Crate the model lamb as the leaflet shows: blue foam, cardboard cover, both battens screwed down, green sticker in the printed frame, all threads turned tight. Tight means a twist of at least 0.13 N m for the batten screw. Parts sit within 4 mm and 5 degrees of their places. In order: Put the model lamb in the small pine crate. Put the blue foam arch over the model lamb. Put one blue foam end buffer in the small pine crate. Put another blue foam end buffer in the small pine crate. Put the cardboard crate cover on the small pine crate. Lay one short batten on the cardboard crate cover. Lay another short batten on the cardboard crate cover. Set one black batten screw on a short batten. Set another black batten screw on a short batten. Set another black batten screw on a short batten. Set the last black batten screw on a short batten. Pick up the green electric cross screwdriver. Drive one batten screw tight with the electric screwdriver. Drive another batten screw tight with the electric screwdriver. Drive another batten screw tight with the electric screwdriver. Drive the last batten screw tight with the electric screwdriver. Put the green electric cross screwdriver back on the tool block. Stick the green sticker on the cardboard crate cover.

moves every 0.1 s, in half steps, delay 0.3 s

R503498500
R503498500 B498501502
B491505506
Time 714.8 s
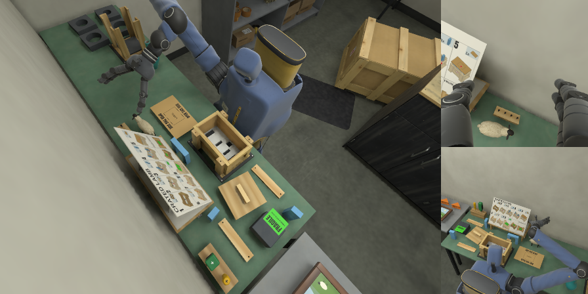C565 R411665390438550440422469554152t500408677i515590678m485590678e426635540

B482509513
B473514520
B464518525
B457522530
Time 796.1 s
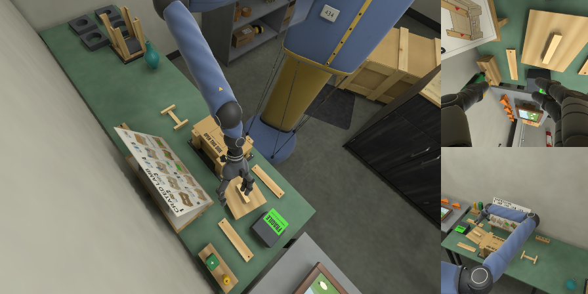C565 R529701291512583446585519548085t500439677i515548678m485545678e469597433

R513544407517504486500t500501500i500499500m500499500
R513562415510504490500t500505499i500494499m500494499e600546404
R514576432503504494500i500499500m500499500
R509582450497504497500t500505500
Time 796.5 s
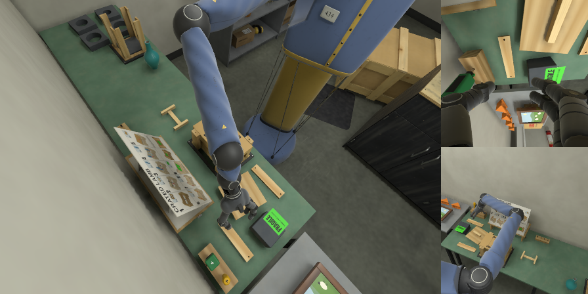C565 R532706271524589461587498549070t500450677i515543678m485542678e487600408

R507590467496504499500t500502500i500501500m500501500
R504590479t500508499i500495499m500495499
R503588489t500502500i500501500m500501500
R503576497
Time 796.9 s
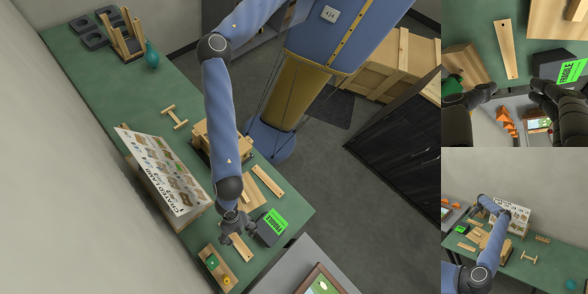C565 R534724255530589465588489546063t500455676i515541678m485540678e504611392

R504560501499502501500
R501536501
hold
hold
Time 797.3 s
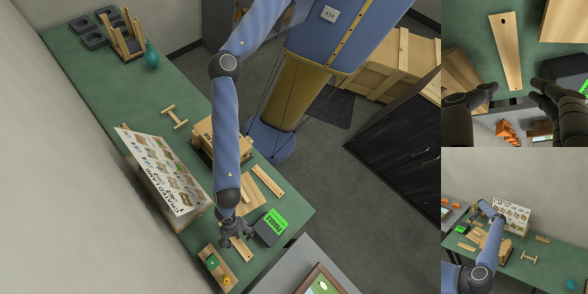C565 R535740252530589464588489546059t500458676i515540678m485540678e514623387

hold
R503498503
hold
hold
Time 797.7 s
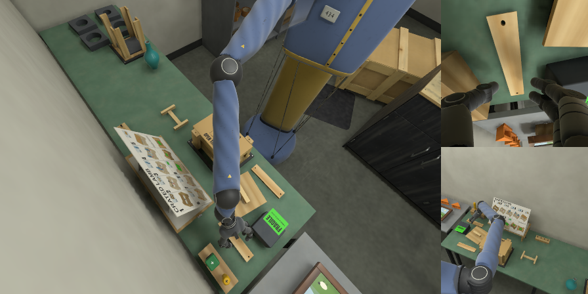C565 R535745252529588464588489545061t500457676i515541678m485541678e515627387

R503498503
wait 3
R501518501500502500500
R501540501499504501500
R501550501
R501540501
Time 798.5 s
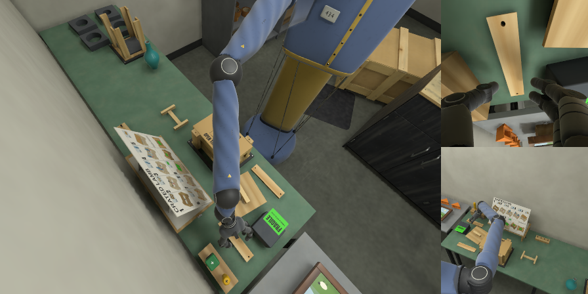C565 R535745252529588464588489545061t500457676i515541678m485541678e515627387

R501522501
hold
hold
Rt500504500i500496500m500496500
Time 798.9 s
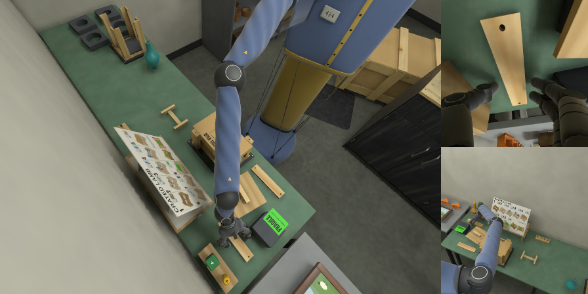C565 R534755252529588463589490544061t500457676i515541678m485541678e520633386

Rt500512500i500488500m500488500
Ri500488500
Rt500502500i500498500m500499500
Rt500507498i500493498m500494499
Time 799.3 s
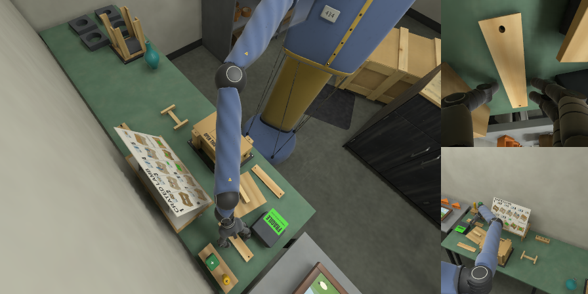C565 R534755252528588462589490544060t500458676i515541678m485541678e520634386

Rt500515496i500487497m500488497
Rt500521494i500483496m500483496
hold
R503494503t500516495
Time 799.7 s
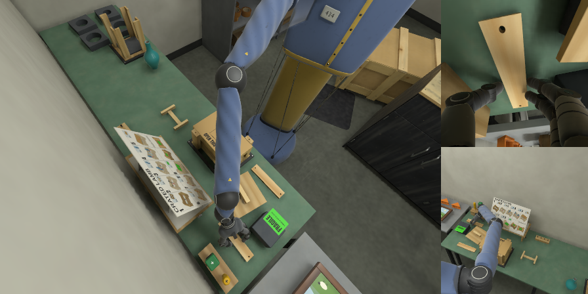C565 R534756252528588463589490544043t500467676i515533678m485532678e520634386

R503482503t500515495m500486496
R501468501t500514496i500486497m500487497
R501460501t500508498i500490498m500494499
R504464504t500501500i500493498m500506502
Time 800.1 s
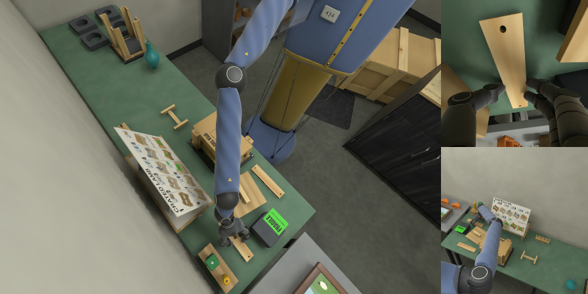C565 R534756252528588463589490544037t500471676i515531678m485530678e520634386

R503476503i500493498
Rt500501500m500505501
Rt500504499i500492498m500501500
Rt500506499m500499500
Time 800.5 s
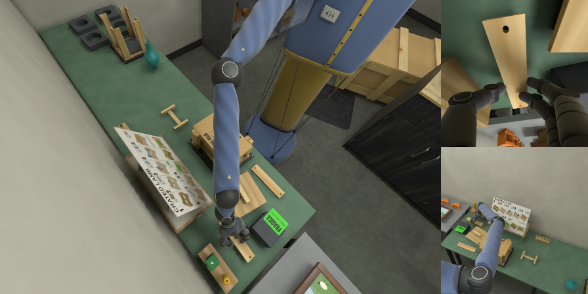C565 R534750252528588462589490544031t500472675i515533679m485520676e516630388

R503494503t500508498i500490498m500497500
R503474503
R501452504
R503426508500502500500t500506499i500491499m500501500e475458506
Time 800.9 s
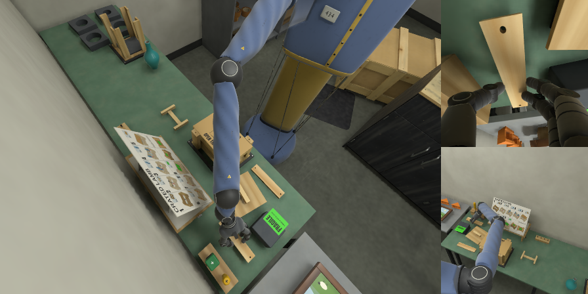C565 R534748252528588463589490544036t500470676i515531678m485525677e516629387

R502410516501506499500t500504499i500492499e462448516
R502396530501512499500t500503499i500493498m500502500e444444534
R503396548501520499500t500502499i500494498m500503500e430450552
R503402571500528500500m500503501e417458570
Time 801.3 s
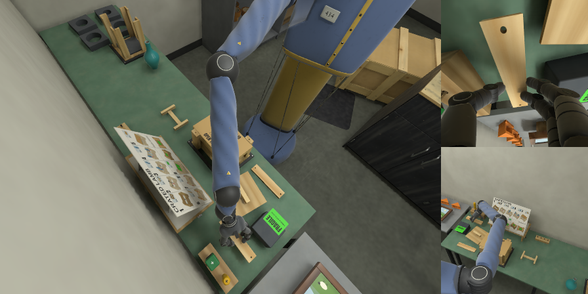C565 R534740252528588462590490543034t500471676i515532678m485523677e511623390

R504416588500536500500m500501501e417468579
R504432602501544499500t500507499i500493499m500499500
R505450612501548499500t500508498i500492498m500497499
R505466617501550499500
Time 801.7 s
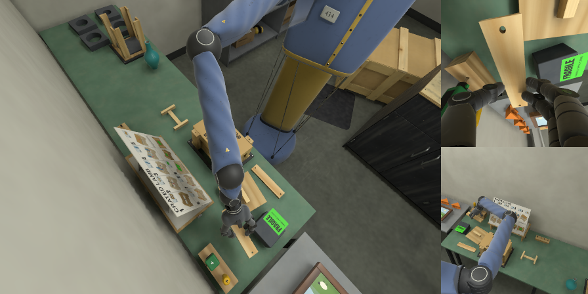C565 R534721260523588459594490533036t500469677i515531678m485525677e494611402

R505478620501552499500t500506498i500492498e454500567
R505484620501552499500t500504499m500501500e464494554
R505486620501552499500i500493498
R505488620503552500500i500493499
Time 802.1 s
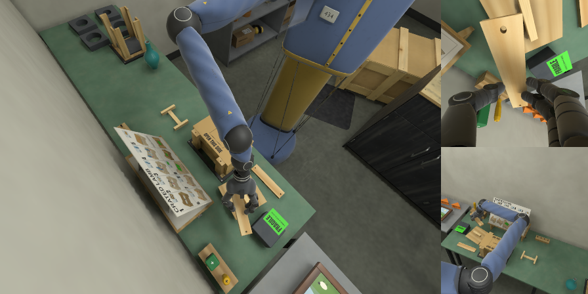C565 R534707285507588453599490495035t500470676i515531678m485524677e478608420

R504484619503552500500t500504499
R505486617503554500500e497484503
R504486616504554501500i500493498e501476490
R504486605504548501500e508474483
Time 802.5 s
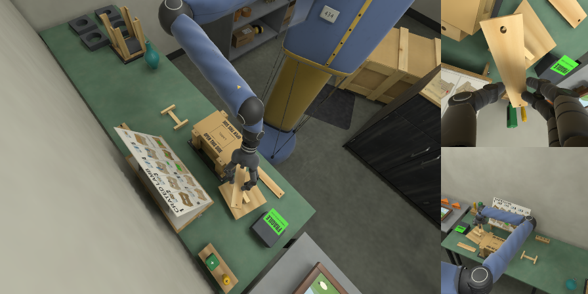C565 R533704307492587452592489463035t500470677i515531678m485525677e471607430

R504490593504542501500e513468479
R504498585504540501500e517438466
R502516578504538501500e524432459
R503532562503530503500i500493498e525452460
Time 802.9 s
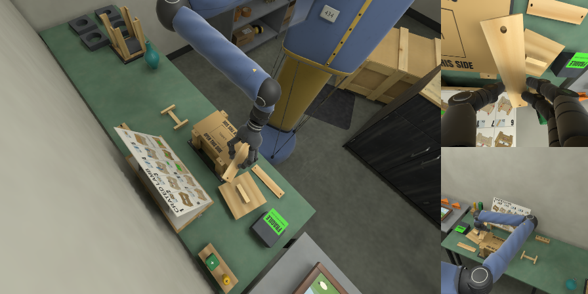C565 R533701335474588460569488429036t500470677i515531679m485525677e470603431

R503540537504518501500e520468472
R503534514e515478479
R501518504503502500500t500505499e507494490
R501502501e500496500
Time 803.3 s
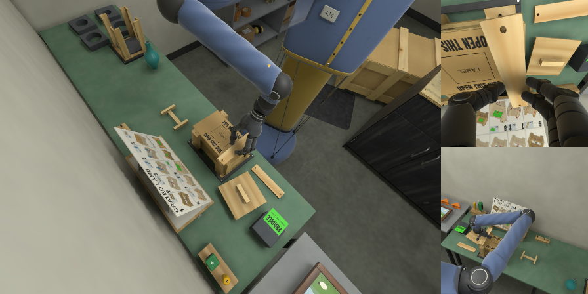C565 R533704351465588468549488414036t500470677i515531678m485525677e474591424

Re497500503
hold
hold
hold
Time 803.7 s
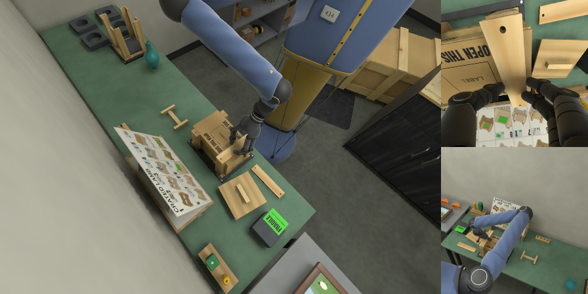C565 R532709353464588470546489412036t500470677i515531678m485525677e477588421

hold
R501494499
hold
hold
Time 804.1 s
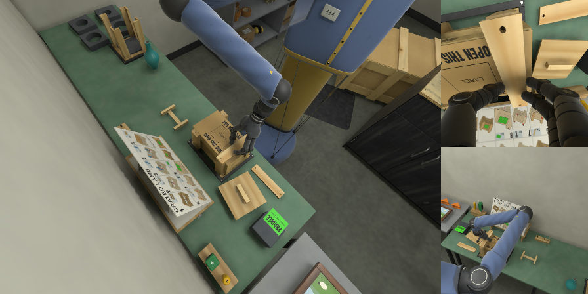C565 R532709353464588470546489412036t500470677i515531678m485525677e477587421

hold
R506506503e500500500
R507516504497500500500e504498493
R507516504i500493499e503492497
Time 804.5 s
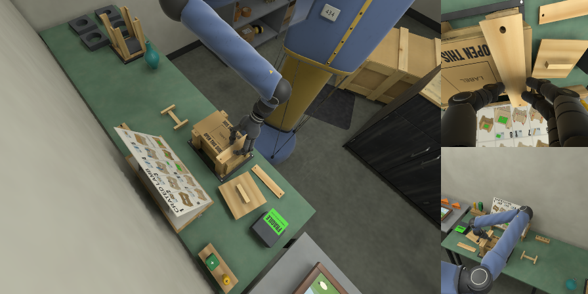C565 R532709353464588470546489412036t500470677i515531678m485525677e477587421

R506512503e503492497
Rt500504499e500498500
hold
hold
